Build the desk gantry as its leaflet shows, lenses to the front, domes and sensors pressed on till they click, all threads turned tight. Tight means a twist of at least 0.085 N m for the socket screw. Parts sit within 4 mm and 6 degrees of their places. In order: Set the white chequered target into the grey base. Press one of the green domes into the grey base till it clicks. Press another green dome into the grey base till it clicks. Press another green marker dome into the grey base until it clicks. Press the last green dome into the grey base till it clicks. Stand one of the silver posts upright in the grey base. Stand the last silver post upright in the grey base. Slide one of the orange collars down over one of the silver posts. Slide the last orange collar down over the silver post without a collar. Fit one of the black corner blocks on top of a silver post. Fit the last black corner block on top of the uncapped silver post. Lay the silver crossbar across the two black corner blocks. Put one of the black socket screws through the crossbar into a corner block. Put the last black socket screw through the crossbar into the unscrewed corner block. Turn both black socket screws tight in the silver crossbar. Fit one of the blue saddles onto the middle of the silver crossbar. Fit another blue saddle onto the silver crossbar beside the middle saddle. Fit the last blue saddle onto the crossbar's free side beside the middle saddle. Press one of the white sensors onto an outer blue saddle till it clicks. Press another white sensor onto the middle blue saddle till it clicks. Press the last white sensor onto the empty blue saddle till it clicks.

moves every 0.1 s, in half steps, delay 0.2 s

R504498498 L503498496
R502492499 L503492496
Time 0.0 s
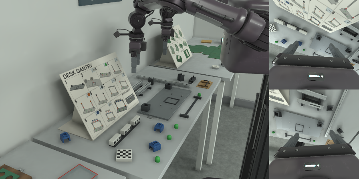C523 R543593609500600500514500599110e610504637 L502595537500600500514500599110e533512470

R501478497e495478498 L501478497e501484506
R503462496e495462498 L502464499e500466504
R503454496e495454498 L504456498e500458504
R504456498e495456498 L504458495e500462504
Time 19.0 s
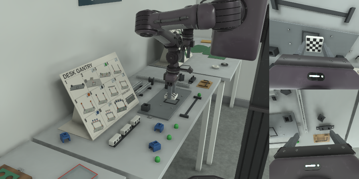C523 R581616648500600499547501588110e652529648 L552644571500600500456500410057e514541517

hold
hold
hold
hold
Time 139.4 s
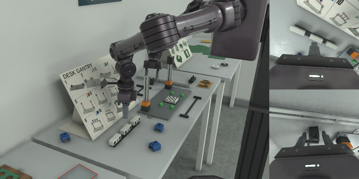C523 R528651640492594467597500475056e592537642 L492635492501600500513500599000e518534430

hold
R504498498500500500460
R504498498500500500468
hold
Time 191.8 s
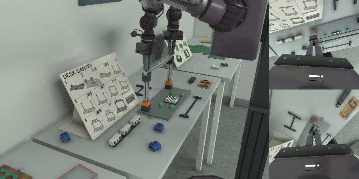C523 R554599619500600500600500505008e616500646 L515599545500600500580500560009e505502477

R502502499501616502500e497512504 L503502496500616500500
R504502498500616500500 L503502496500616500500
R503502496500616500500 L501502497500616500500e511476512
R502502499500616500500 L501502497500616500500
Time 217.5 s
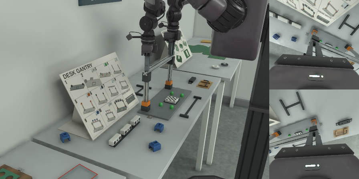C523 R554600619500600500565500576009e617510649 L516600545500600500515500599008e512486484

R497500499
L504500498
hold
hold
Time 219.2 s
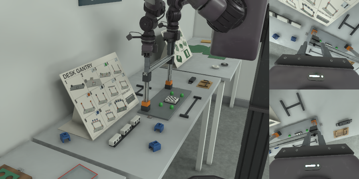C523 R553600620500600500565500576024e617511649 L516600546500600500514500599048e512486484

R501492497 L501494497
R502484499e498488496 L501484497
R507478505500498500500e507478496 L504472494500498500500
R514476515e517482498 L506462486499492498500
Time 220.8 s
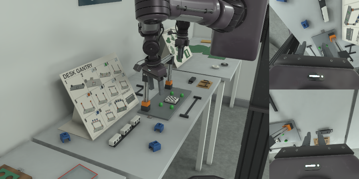C523 R577620658500600500551500586024e645524649 L527620513517597517434498575056e516523431

R523552536502494499500e490516503 L511578461509460491500e544534459
R514536522503496501500 L508564471506470495500
R508520512 L505546479505480497500
L503530489504490498500
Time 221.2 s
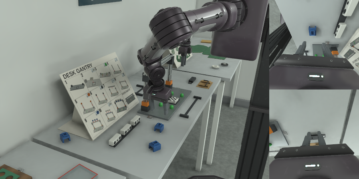C523 R583633668500600500547500589024e645527650 L529638504516595528413500550056e525532421

R502498499500500500500 L502516495
R501498497 L502504499500500500500
hold
L502498499
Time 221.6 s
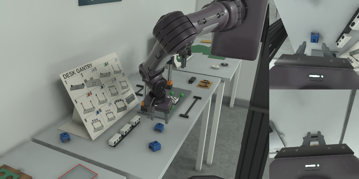C523 R584635670500600500546500589024e644527650 L529644502515594531410500544056e526533421

hold
hold
L502508499
L500518500
L500528500
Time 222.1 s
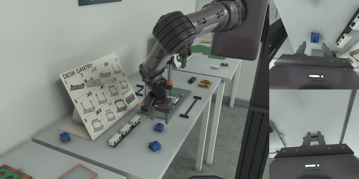C523 R584635669500600500546500589024e644527650 L529644502515594531410500544056e526533421

L500534500
L500530500
L502520499
L502510499
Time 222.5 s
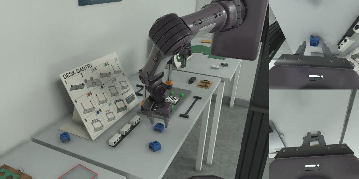C523 R584635670500600500546500589024e644527650 L529650502515594531410500544056e523535424

hold
hold
L501498497500500500460
L501498497500500500460
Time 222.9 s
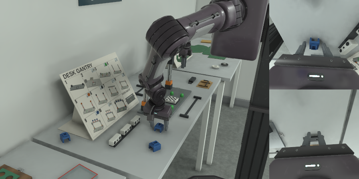C523 R584635669500600500546500589024e644527650 L529652502515594531410500544056e522536425

L501498497500500500460
hold
L500500500500500500460
L500500500500500500465
L502498499
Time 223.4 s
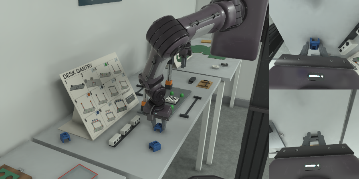C523 R584635669500600500546500589024e644527650 L529652502515594531410500544031e522536425

L502490499
L503478501
L507460510
L514444522
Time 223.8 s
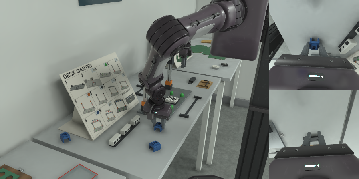C523 R584635670500600500546500589024e644527650 L529651503515594531410500544031e522536425

L520430535
L525422548
L529420557500502500500
L532422562e459484543
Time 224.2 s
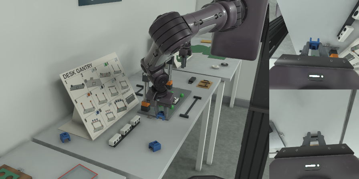C523 R584635669500600500546500589024e644527650 L533635510515594531410500544031e523532424

L531422565
L531424565
L528426569
L522428574
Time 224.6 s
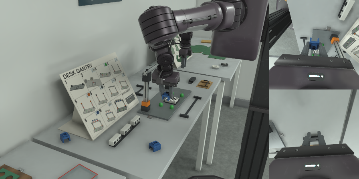C523 R584635670500600500546500589024e644527650 L539620523515594531410500544031e516530431

L513436579502502499500
L505444585e466464596
L497450591
L489456593500500500500
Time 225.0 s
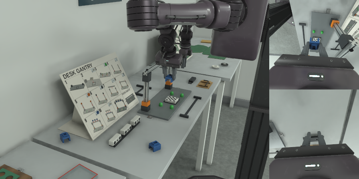C523 R584635670500600500546500589024e644527650 L543605540515594531411500545031e506524449

L484462596
L479466596
L479470591
L481476586
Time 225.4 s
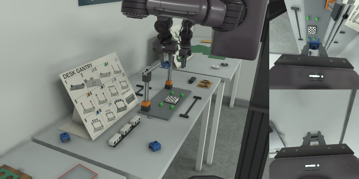C523 R584635670500600500546500589024e644527650 L539595565516594530411500545031e501517476

L485484571
L488494551
L494502528
L498506510
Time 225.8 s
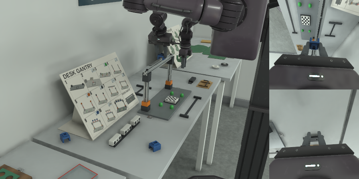C523 R584635670500600500546500589024e645527650 L535592581516594530411500545031e503515490

L499504503
L502500499500502500500
L501498497
hold
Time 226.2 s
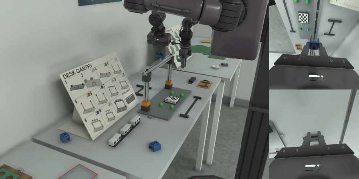C523 R584635669500600500546500589024e645527650 L535593583516594530411500545031e503515492

hold
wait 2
L500498496
hold
hold
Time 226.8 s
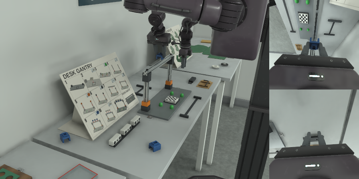C523 R584635670500600500546500589024e645527650 L535593583516594530411500546031e503515492

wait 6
L503506496
L502514495
L502518495
L501518497
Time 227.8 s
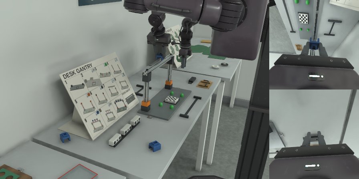C523 R584635670500600500546500589024e645527650 L535594583516594530411500546031e503516492

L501516497501500502500
L500514496
L503512496
L501512497
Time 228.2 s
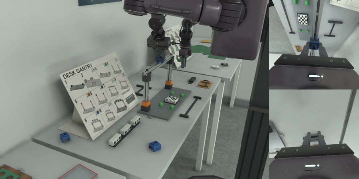C523 R584635670500600500546500589024e645527650 L535598583515594530411500546031e503518492

L501510497
L501506497
hold
hold
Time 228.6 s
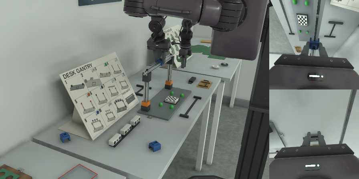C523 R584635670500600500546500589024e645527650 L535601583515594531411499546031e503519492

L500500496500500500525
hold
hold
hold
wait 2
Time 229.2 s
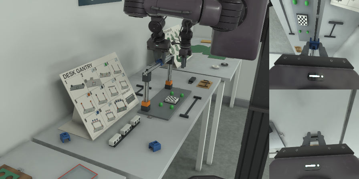C523 R584635670500600500546500589024e645527650 L535601583515594530411500546031e503519492

hold
hold
hold
L500490496
L497478490500498500500
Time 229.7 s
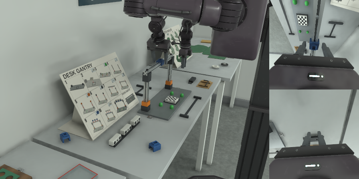C523 R584635670500600500546500589024e645527650 L535601583515594530411500546056e503520492

L494466479498494501500e499478485
L491456464496490502500e500472478
L487456444492478502500e500470464
L487464426487464500500
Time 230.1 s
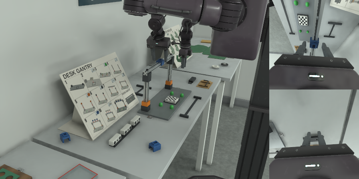C523 R584635670500600500546500589024e645527650 L534597581515594530410500544056e502517490

L485482409480452501500
L486500397476444501500e505464461
L487518392474438498500e509452461
L489528391474436493500e510464463
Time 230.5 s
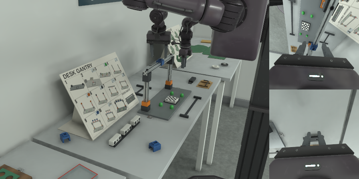C523 R584635670500600500546500589024e645528650 L531590565507597523402502520056e502512480

L490538393475436490500e507484461
L491542395476436488500e502508456
L492546396476436488500e501514454
L494548400476436488500e504512455
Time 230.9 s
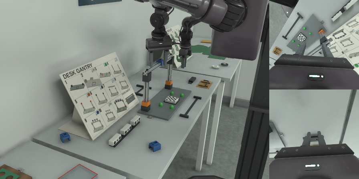C523 R584635670500600500546500589024e644527650 L528596542504600506404506471056e504504470

L495548402477436485500e506520445
L497546403478436484500
L497546403482438482500
L495548403487438480500
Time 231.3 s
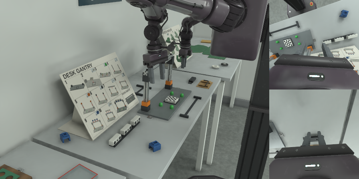C523 R584635670500600500546500589024e645527650 L526608518517598492435505424056e506510454

L497548407494438476500
L498546409498436474500
L496546410500436473500
L496546412501438475500e565540422
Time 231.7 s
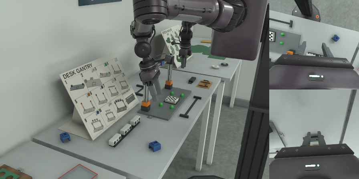C523 R584635670500600500546500589024e645527650 L526618497537593498480506402056e516521432

L496546417501440475500e562538441
L493546420501442475500e551528458
L491548430501448479500
L494550445501458484500
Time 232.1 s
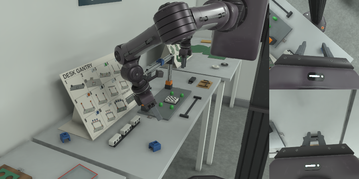C523 R584635669500600500546500589024e644528650 L525629478552583520528505404056e530528417

L498546461501472488500
L498540479501484493500
L500530491
L501518497500498500500
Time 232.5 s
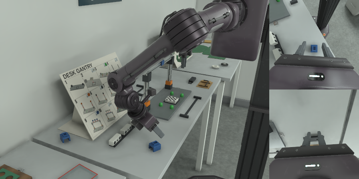C523 R584635669500600500546500589024e644528650 L523638468553577535553501415056e532530416

hold
L502500499
hold
L502500499
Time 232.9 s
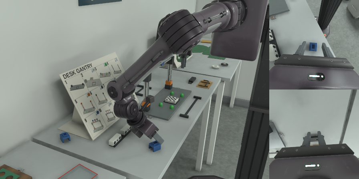C523 R584635669500600500546500589024e644528650 L523643467553576537556500417056e530531418

hold
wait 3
L503498501
L504498503
hold
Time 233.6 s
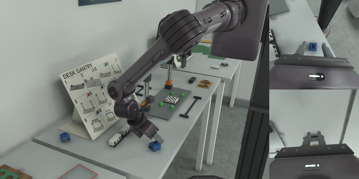C523 R584635669500600500546500589024e644528650 L523643467553576536556501417056e530531418

L500500500
hold
hold
L502508499
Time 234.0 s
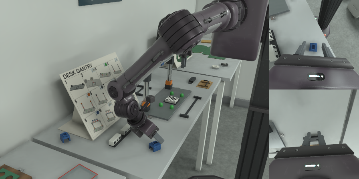C523 R584635669500600500546500589024e644528650 L523643467553576536556501417056e530531418

L503518501
L503528501498500501500
L501534502
L500530500
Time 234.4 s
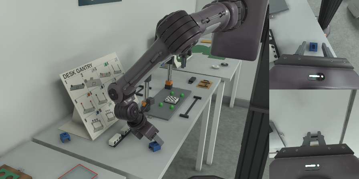C523 R584635669500600500546500589024e644528650 L523646467553576536556501417056e528532419

L500520500500498500500
L502510499
hold
L502500499
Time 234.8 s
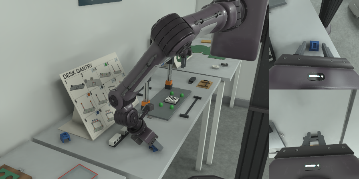C523 R584635669500600500546500589024e644528650 L523652468553577536557500418056e525534422

hold
L502500499500500500460
L502498499500500500460
L502498499501500502460
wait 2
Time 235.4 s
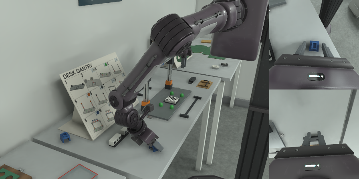C523 R584635669500600500546500589024e644528650 L523652468553577536557500418056e525534422

L500500500500500500460
L500500500500500500468
hold
L502498499
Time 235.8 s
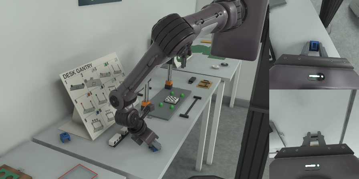C523 R584635669500600500546500589024e644528650 L523652468552577537557501418031e525534422

L503490501
L505478504
L506464517500498500500
L511452535500496500500
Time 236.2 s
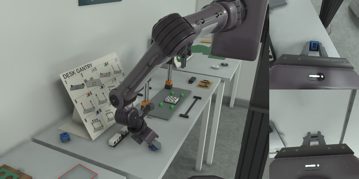C523 R584635669500600500546500589024e644528650 L523650468552577536557500418031e526533420

L518446553500494500500
L524442569499494498500
L528444580499492498500
L529448588500490500500
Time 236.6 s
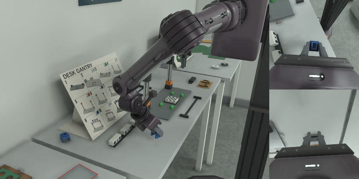C523 R584635669500600500546500589024e644528650 L526640477551577538560500420031e530531417

L529448591503490501500
L530448590502490499500
L530448590502490499500
L530450590500490500500
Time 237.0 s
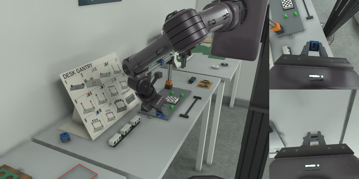C523 R584635669500600500546500589024e644528650 L533627500548577542566500425031e531530416

L530450590500490500500
L530448590502490499500
L529448591502490499500
L529450588500490500500
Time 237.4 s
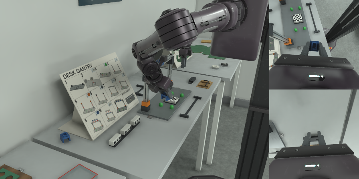C523 R584635670500600500546500589024e644528650 L539616520545577545571500430031e525530422

L529448588500490500500
L529448588502490499500e449494567
L529450591502488499500e449488576
L528450589500488500500
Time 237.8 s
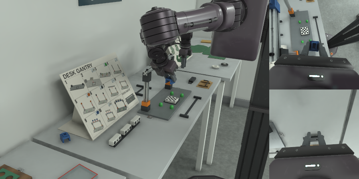C523 R584635670500600500546500589024e644527650 L545604540541577548576500435031e514530434

L524452591500490500500
L521454593503490501500
L513462596503490501500
L505468598500488500500e475486605
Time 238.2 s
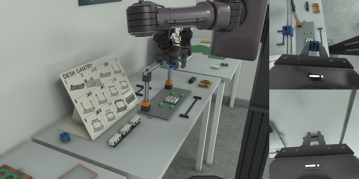C523 R584635670500600500546500589024e645528650 L551594561537577552581500442031e504528454

L496476601500488500500e486490604
L487486601503490501500e495492595
L483494594502490499500e499500586
L479502587500490500500e503506581
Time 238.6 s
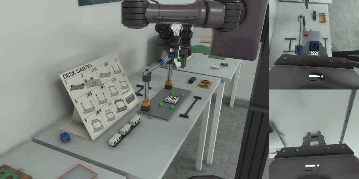C523 R584635670500600500546500589024e645527650 L550589585533577555586500448031e501525477

L482508570501492502500e507506566
L486512552
L490512528
L494512510500498500500
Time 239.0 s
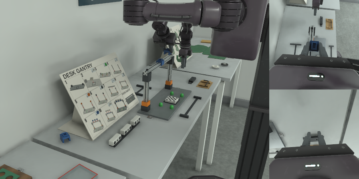C523 R584635670500600500546500589024e645527650 L546591602530577556588500453031e502526491

L498506501
hold
hold
hold
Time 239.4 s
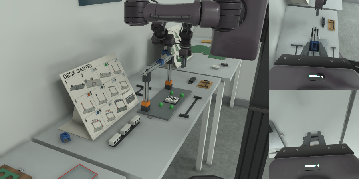C523 R584635670500600500546500589024e645527650 L545592603529577556589500454031e503527493

hold
L500498496
hold
hold
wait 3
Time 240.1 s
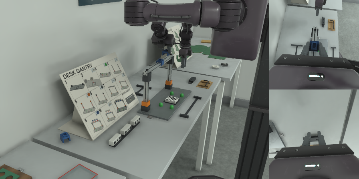C523 R584635670500600500546500589024e645527650 L545592603529577556589500454031e502527493

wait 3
L503504496502500499500
L503512496
L504518498502500499500
L504518498502502499500
L504514498
